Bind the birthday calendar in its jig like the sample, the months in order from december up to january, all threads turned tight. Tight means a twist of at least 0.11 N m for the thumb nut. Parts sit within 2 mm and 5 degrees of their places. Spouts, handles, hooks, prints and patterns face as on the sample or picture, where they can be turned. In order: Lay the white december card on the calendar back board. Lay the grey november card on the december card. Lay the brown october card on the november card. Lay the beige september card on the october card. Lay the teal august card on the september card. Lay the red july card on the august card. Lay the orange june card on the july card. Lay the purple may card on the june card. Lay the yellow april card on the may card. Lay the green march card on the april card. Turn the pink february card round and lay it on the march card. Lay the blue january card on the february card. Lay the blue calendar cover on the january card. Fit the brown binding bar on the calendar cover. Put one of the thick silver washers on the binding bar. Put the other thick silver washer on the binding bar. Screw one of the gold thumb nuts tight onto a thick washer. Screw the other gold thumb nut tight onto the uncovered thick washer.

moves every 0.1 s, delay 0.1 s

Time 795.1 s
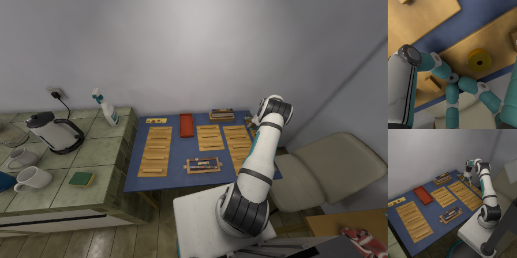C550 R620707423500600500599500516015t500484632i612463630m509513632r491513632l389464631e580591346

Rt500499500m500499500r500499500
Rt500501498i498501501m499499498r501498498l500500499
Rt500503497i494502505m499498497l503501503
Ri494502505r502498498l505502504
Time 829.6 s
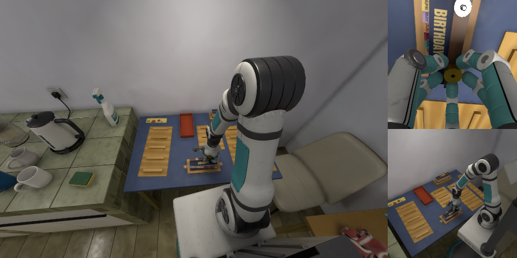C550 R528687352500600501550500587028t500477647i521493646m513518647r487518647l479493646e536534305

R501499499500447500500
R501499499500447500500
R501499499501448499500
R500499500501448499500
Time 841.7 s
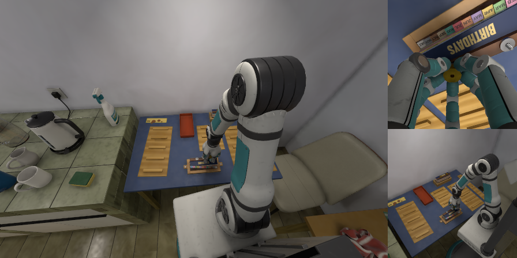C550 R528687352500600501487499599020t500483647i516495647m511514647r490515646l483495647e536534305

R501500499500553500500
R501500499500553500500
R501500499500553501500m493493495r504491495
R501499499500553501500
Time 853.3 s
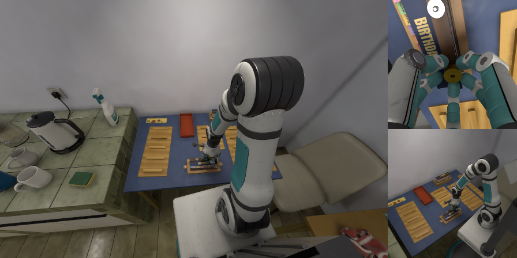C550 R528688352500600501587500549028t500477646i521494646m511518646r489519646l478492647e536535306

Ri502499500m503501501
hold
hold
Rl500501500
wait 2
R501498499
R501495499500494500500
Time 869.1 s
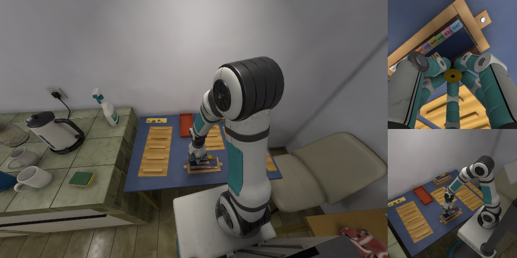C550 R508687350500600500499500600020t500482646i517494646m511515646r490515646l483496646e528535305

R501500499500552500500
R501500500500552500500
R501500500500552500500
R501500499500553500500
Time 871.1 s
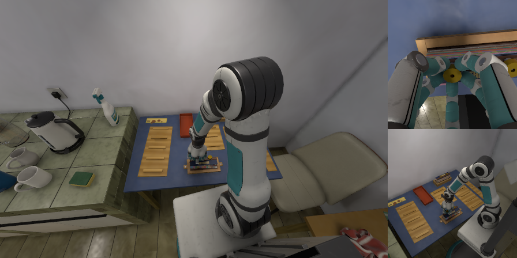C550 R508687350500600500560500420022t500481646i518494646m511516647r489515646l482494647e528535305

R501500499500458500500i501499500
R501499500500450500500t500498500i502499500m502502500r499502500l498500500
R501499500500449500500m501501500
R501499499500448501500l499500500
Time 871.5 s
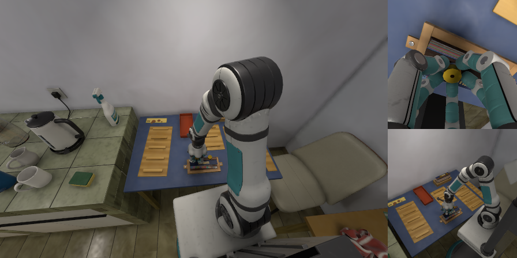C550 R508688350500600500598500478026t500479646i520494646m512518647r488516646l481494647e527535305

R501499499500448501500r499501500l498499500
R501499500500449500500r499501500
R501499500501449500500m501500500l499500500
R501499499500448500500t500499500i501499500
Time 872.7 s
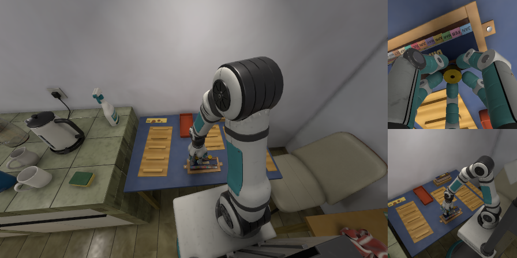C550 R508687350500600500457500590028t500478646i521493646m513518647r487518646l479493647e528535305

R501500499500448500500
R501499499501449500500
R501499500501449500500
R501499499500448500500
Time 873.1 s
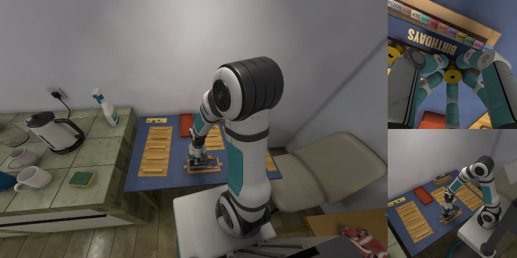C550 R508687350500600500403500525028t500478646i521493646m513518647r487518646l479493647e528535305

R501499499500448500500
R501499499500449500500
R501499499500449500500
R501499500500448500500
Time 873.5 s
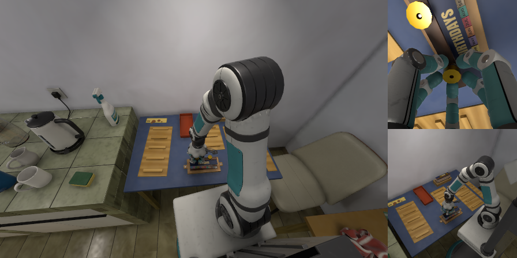C550 R508687349500600500409500459028t500478646i521493646m513518647r487518646l479493647e528535305

R501499500500448500500
R501500499500449500500
R501500499500449500500
R501499499500449501500
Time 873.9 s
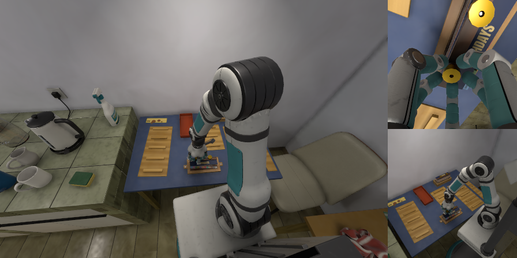C550 R508687349500600500473500404028t500478646i521493646m513518647r487518646l479493647e527535305

R501499499500452501500
R502499499500470500500
R502499500500489500500
R501499500
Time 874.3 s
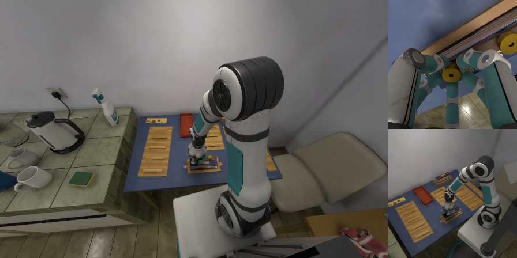C550 R508687349500600500518500402028t500478646i521493646m513518647r487518646l479493647e528535305

hold
Rt500501500i499500500m499499500r501499500l502501500
R501499499500501500500t500505500i496501500m497496500r503496500l505502500
R501499499500502500500l505502500
R501499499500503500500t500505500i496502500m497496500r503496500l506502499
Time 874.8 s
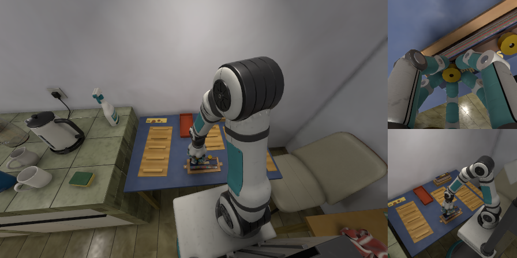C550 R508687349500600500518500402023t500480647i520493646m512516647r489516647l481494647e528535305

R501500499500503500500t500499500i496502500m497496500r500499500l501500499
R502500499500503500500t500502499i498501499m499498499r501498499l504501498
R502500499500506500500t500506497i494502496m496495496r504494496l508502496
R501500500500523500500t500508497i493502496m495494496r505493496l511503495
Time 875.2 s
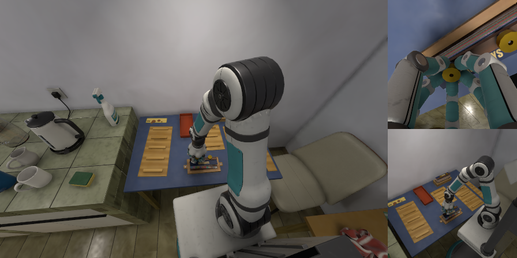C550 R508687349500600500511500401020t500481647i518494647m510513647r490514647l482495647e528535305

R501499500500541500500t500506497i494502497m496496497r504495497l509502496
R501499499500550500500m495495497r504494497l509501496
R501499499500551500500t500506497i493502496m494494496r504493496l510501495
R501499499500551500500t500507497i492502496m494493495l511501495
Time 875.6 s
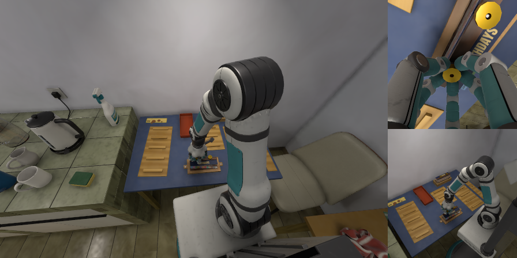C550 R508687349500600500446500416019t500481647i518494646m510513647r490514646l483496647e528535305

R502499499500552500500r505492496
R502499499500552500500
R502499499500552500500
R501500499500551500500i492502496
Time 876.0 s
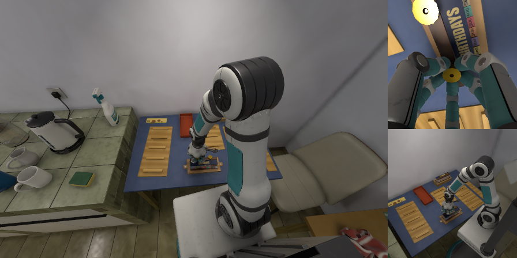C550 R508687350500600500402500478019t500482647i517494646m510513646r490514647l483496647e528535305

R501500499500551500500
R502499499500552500500
R502499498499552500500
R502500498499551500500
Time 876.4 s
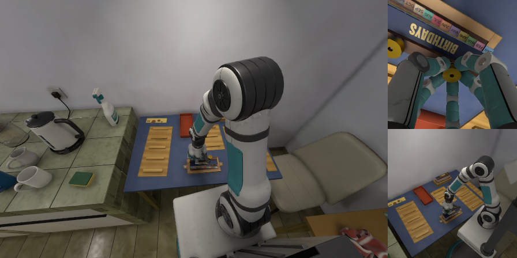C550 R508687350500600500410500544019t500482647i517494646m510513646r490514647l483496647e528535305

R501500498500551500500
R501500498500552500500m493494495r505492495l512500495
R501500498500552500500
R501500498500552500500
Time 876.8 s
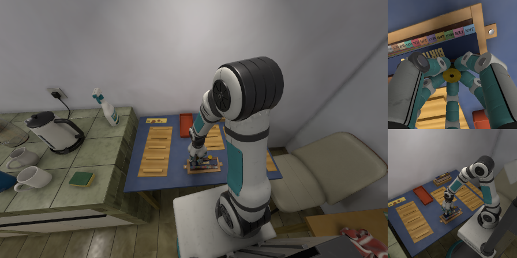C550 R508687350500600500476500597018t500482647i517494646m510513646r490514646l483495647e527535305

R501500498500552501500
R501500498500551501500
R501500498500551500500
R500500499500552500500
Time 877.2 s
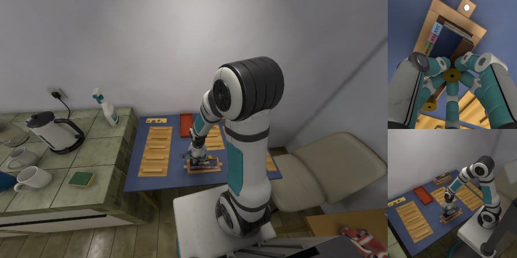C550 R508687350500600500542500591019t500482647i518495646m510514646r490514646l483496647e528535305

R500500499500552501500
R501500498500551501500
R501500498500551500500
R501500499500552500500
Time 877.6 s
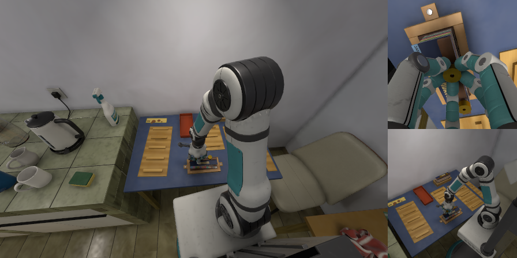C550 R508687350500600500596500527019t500482647i518495646m510513646r490514646l483495647e527535305

R501500499500552500500
R501500499500552500500
R501500499500551500500
R501500499500551500500
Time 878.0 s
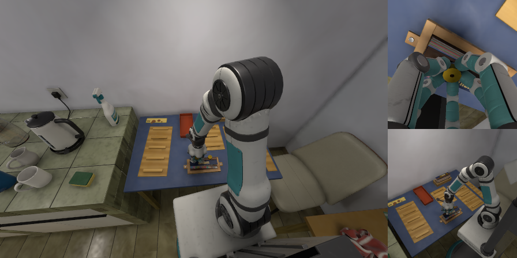C550 R508688350500600500592500460018t500482647i518495646m510513646r490514646l483495647e527535305

R501500499500548500500
R501500499500530500500
R501500499500511500500
Rt500507496i491501496m493494496
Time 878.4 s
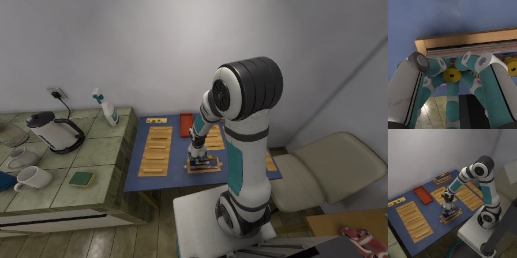C550 R508688350500600500557500418018t500482647i518495646m510513646r490514646l483495647e527535305

hold
Rt500506497i493500497m495496497r503494497l509500496
R501500499500499500500t500502499i498500499m498499499r501498499l503500499
R501500499500498500500t500500501i500501500m500501500r500501500l499500500
R501500499500497500500t500499500i501500500m500501500
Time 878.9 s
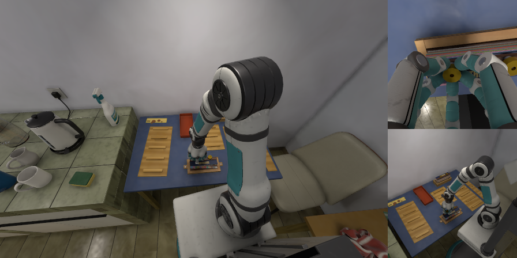C550 R508688349500600500557500418020t500481647i519494647m511514646r490514646l482495648e527535305

R501500499500494500500m500501500r500501500l499500500
R501500499500477500500t500499500i501500500m501501500r499501500
R501499500500458501500t500497500i503499500m502503500r498503500l497499500
R501499500500450501500m502502500
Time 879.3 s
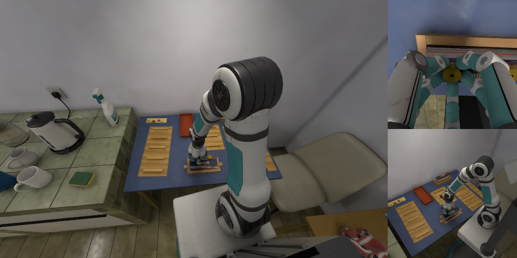C550 R508688349500600500576500435023t500479647i520494647m511515647r489515647l481495648e527535305

R501499500501449500500
R501499499501448500500i500499500m501501500r499501500l498499499
R501499499500448500500t500500499i499500500l499499499
R501499500500448500500m500501500
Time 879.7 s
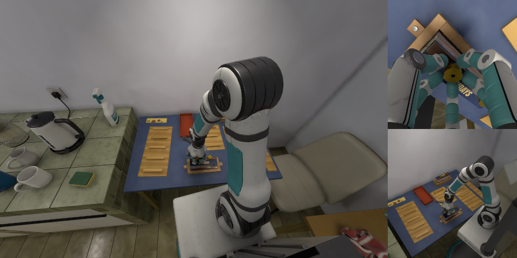C550 R508688349500600500600500506028t500477647i522493647m513517646r487518646l479494647e527535305

R501499500500448500500t500501500
R501499499500449500500
R501499499500449500500
R501499499500448500500
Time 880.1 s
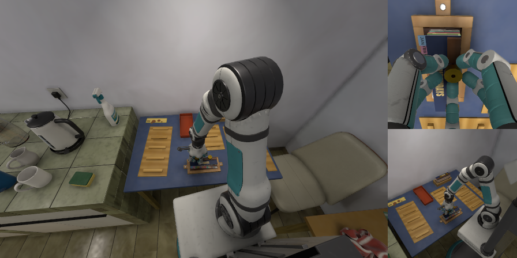C550 R508687349500600500567500574028t500478647i521493647m513518647r487518646l478493647e527535305

R501499500500448500500
R502499500500448500500
R502499499500449500500l501500500
R501499499500449500500
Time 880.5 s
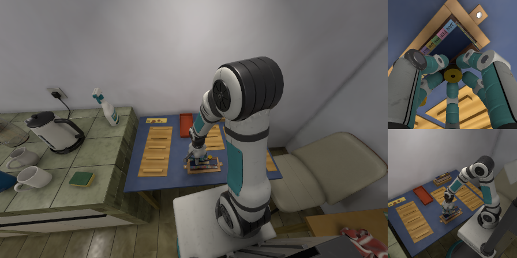C550 R508687350500600500495500600028t500478647i521493647m513518647r487518646l478493647e528535305

R501500500500448500500
R501500500500448500500
R501499499500449500500
R501499499500449500500
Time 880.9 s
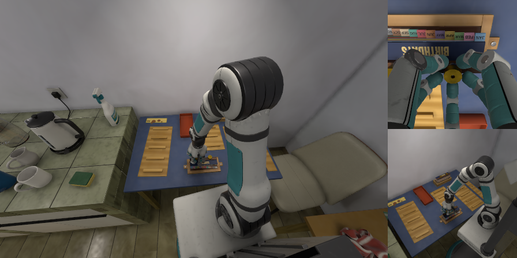C550 R508687349500600500420500561028t500478647i521493647m513518647r487518646l479493647e528535305

R501499499500448500500
R501499500500448500500
R501499500500448500500
R501499499500448500500
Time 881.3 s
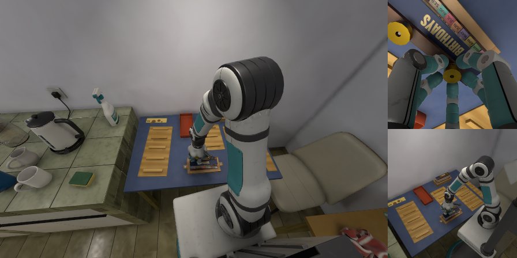C550 R508687350500600500400500497028t500478647i521493647m513518647r487518646l479493647e528535305

R501499499500449500500
R501499499500449500500
R501499499500448500500
R501499499500448500500
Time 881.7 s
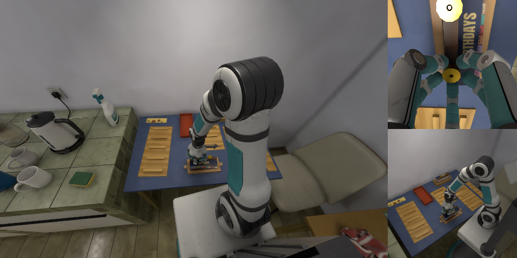C550 R508687349500600500438500421028t500478647i521493647m513518647r487518646l479493647e527535305

R501499500500448501500
R501499500500449501500
R502499499500452500500
R502499499501470500500
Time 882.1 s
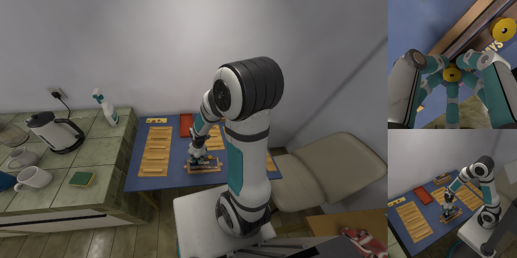C550 R508687349500600499501499400028t500478647i521493647m513518647r487518646l479493647e528535305

R501500499501489500500
hold
R501499500
Rt500502500i498500500m499499500r501499500l502500500
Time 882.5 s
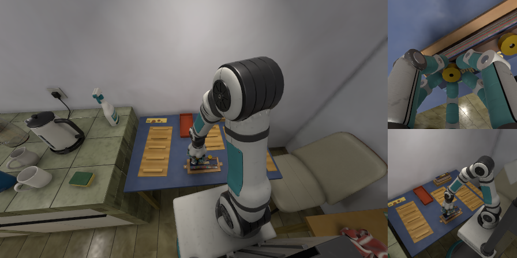C550 R508687349500600500519500402028t500478647i521493647m513518647r487518646l479493647e528535305

R501499499500502500500t500506500i495501500m497496500r503496500l505501500
Ri495502500
R501499499500502501500t500501499i495502500m497496500r503496500l505502500
R501500499500503501500i499500500m497496500r500499500l501500500
